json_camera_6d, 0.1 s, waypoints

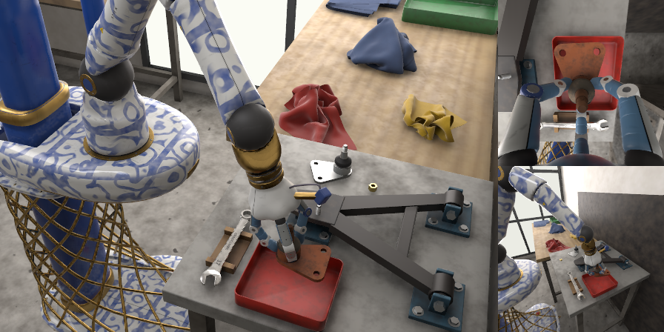R 71 143 944, 28 81 51, -76 51 -40, 34, tips 0 -24 146, 21 13 146, -22 14 146. Base. Camera 801, 0 -78 -62
{"arm": {"position": [0.071, 0.143, 0.944], "rotation": [0.587, 0.280, -0.759, -0.761, 0.511, -0.400], "gripper": 0.034, "thumb": [0.000, -0.024, 0.146], "index": [0.021, 0.013, 0.146], "middle": [-0.022, 0.014, 0.146]}, "base": [0.000, 0.000, 0.000]}

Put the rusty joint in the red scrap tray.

{"arm": {"position": [0.068, 0.166, 0.943], "rotation": [0.592, 0.270, -0.759, -0.757, 0.511, -0.408], "gripper": 0.020, "thumb": [0.000, -0.001, 0.135], "index": [-0.007, -0.003, 0.128], "middle": [0.006, -0.002, 0.130]}, "base": [0.000, 0.000, 0.001]}
